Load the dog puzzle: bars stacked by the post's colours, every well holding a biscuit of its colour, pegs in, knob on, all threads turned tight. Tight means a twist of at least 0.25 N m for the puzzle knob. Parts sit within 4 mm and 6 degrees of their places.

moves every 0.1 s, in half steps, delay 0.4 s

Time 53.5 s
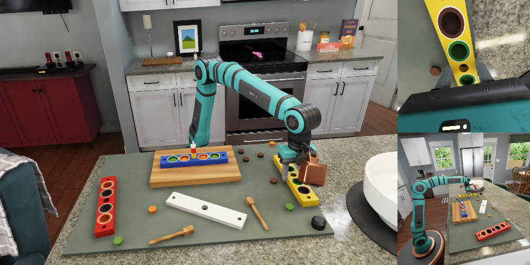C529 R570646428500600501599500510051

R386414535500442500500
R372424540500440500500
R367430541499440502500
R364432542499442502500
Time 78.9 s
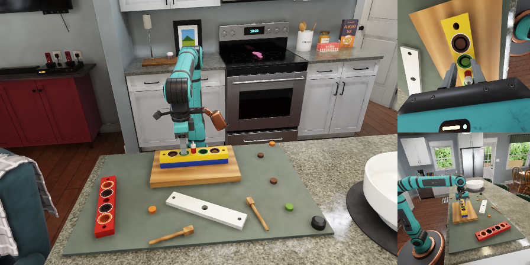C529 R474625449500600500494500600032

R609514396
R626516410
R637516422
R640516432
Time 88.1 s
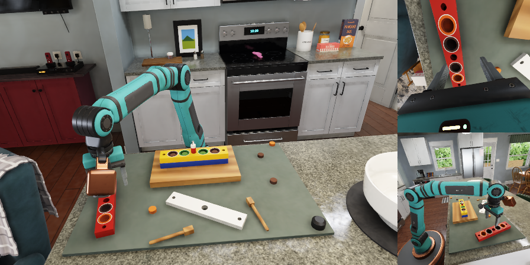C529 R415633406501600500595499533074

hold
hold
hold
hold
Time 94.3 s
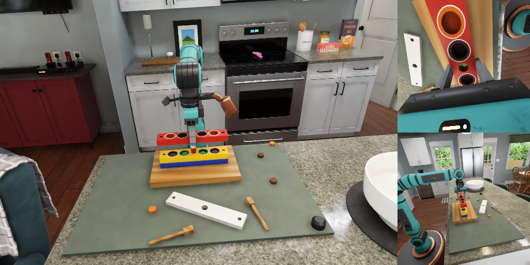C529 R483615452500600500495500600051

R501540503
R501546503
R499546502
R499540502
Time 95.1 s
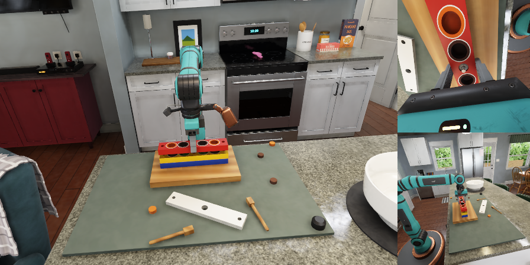C529 R483627452500600500495500600051

hold
R501498503500500500516
hold
hold
hold
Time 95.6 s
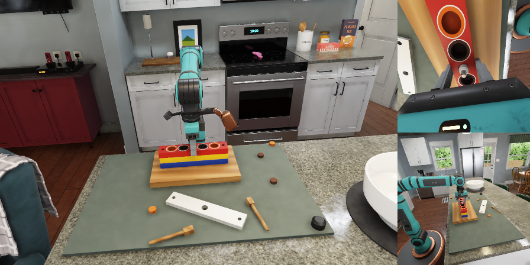C529 R483629452500600500495500600051

R499494502
R499474502
R497446501
R492416490
R483398476
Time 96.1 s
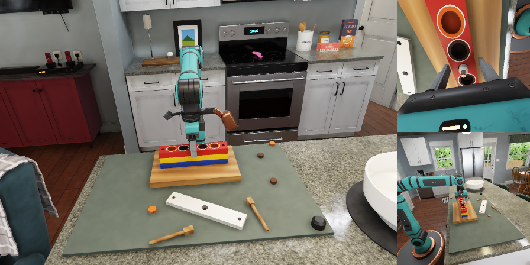C529 R483629452500600500495500600067

R467410446
R449436419500500500473
R436476395
R429510385
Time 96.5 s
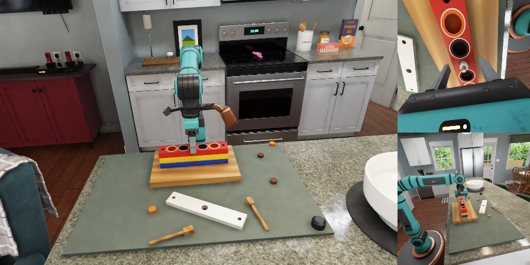C529 R483621452500600500495500600067

R426536383
R427550384
R429556385
R429560385
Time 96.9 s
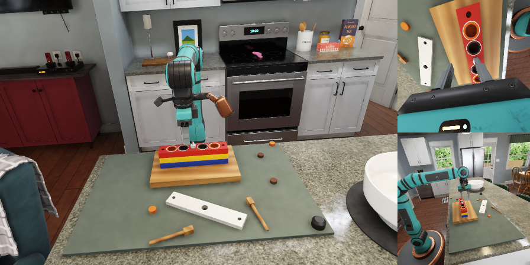C529 R476612439500600500495500600040

R429564385
R431564389
R435566397
R443568410
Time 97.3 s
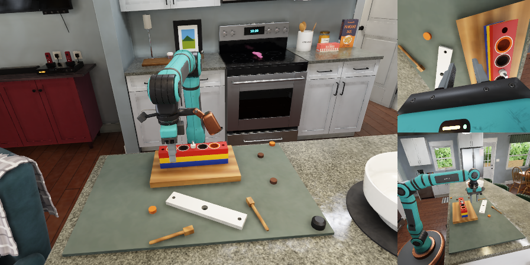C529 R465619421500600500495500600040

R460566435
R474558460
R488540482
hold
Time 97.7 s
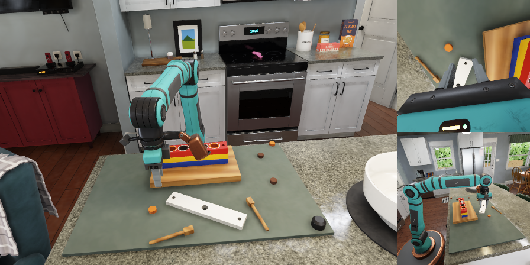C529 R455629404500600500495500600040

hold
hold
hold
hold
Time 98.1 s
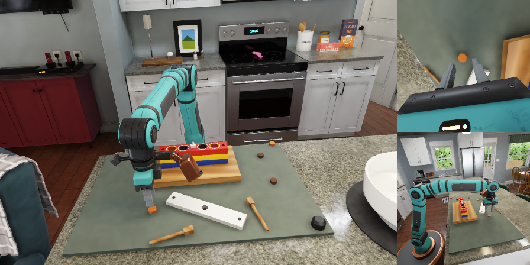C529 R451638397500600500495500600040

R501514503
R500530500
R500540500
R500538500499498502500
R501526503
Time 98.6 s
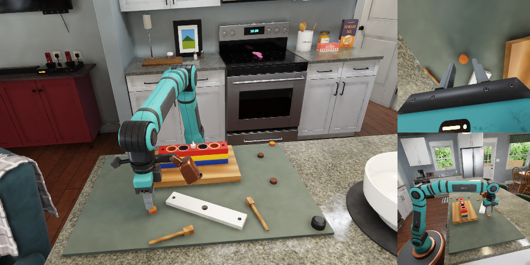C529 R451639397500600500495500600040

hold
hold
R499498502500500500483
hold
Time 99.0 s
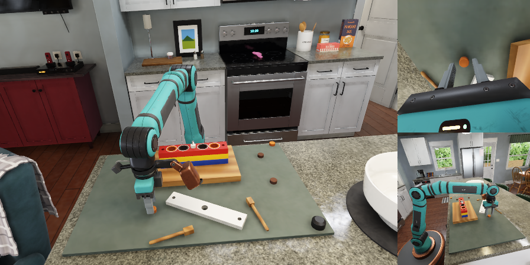C529 R451644397500600500494500600040

hold
hold
hold
hold
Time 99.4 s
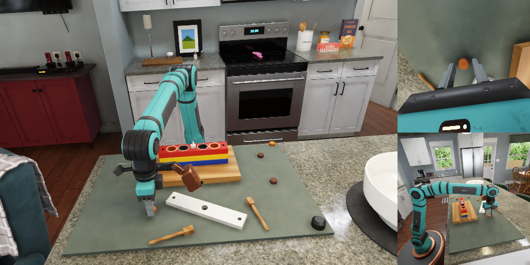C529 R451646397499600500494500600024

R501474506
R502448511
R508420535
R514406561
R521410592
R527420616
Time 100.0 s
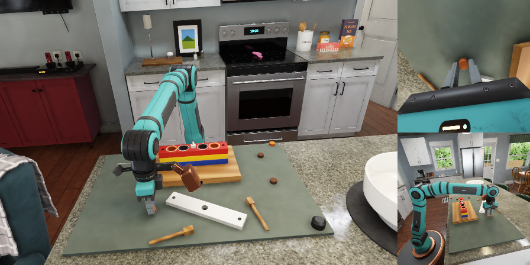C529 R451644397499600500494500600024

R529434630
R532444637
R531450641
R533452642
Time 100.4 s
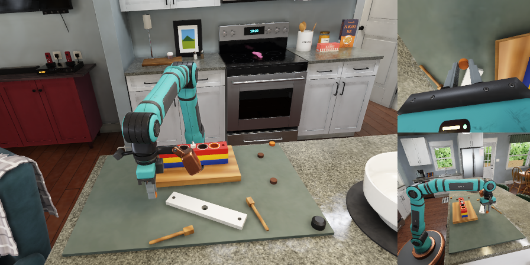C529 R453631406499600500494500600024

R531454641
R530460635
R527478616
R521498592
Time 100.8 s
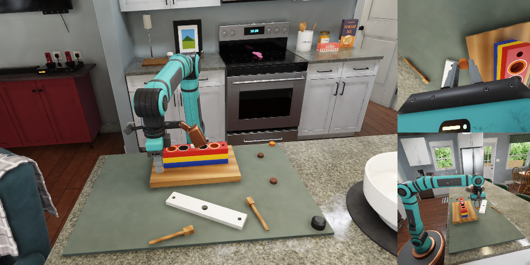C529 R457623426499600500494500600024

R515518559
R507528532
R504532515
R501528506
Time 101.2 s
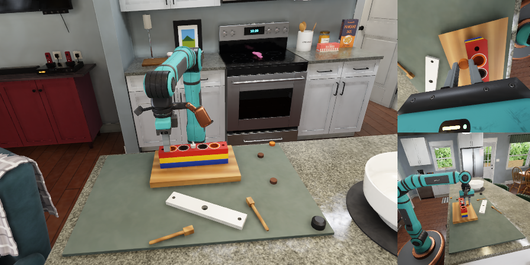C529 R462618446499600499494501600024

R501520503
R501510503
hold
hold
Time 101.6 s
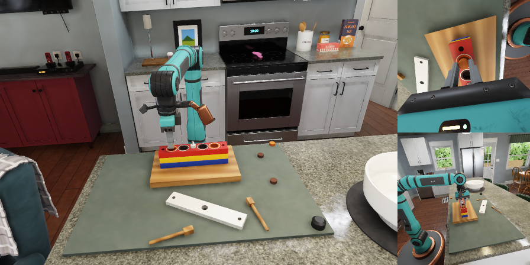C529 R463622451499600500494500600024

hold
R501498503498500499509
hold
hold
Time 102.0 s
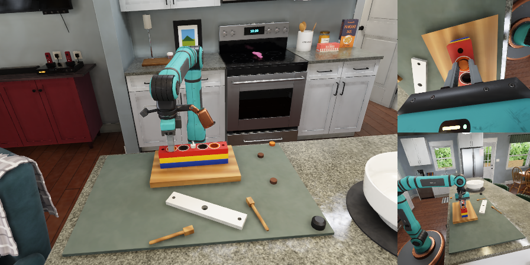C529 R463624451499600500494500600024

hold
R502494501
R506472502
R515448503
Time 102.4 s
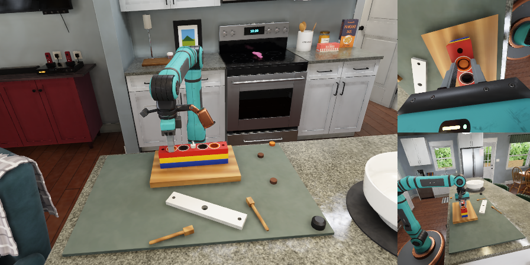C529 R463624451500600499494501600033

R545428509
R577422515
R612440521
R635464526500500500508
R647492527
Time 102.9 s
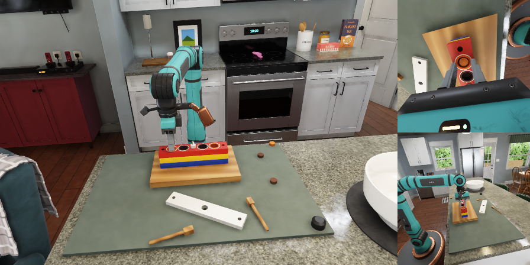C529 R464620451500600499494501600033

R652510527
R652522527
R652530527
R652536527
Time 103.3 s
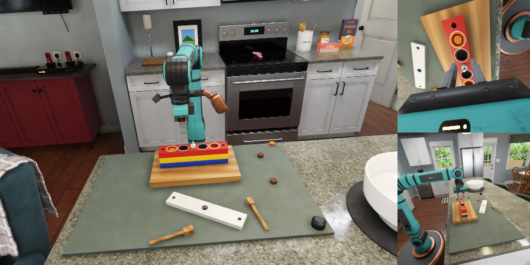C529 R478612454500600499494501600034

R650540529
R650542529
R649544528
R649546528
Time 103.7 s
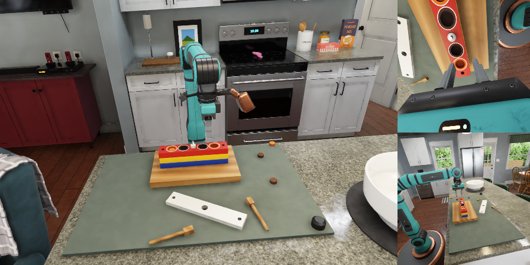C529 R503615458499600499494501600041

R644552527
R633562526
R614572521
R579572516
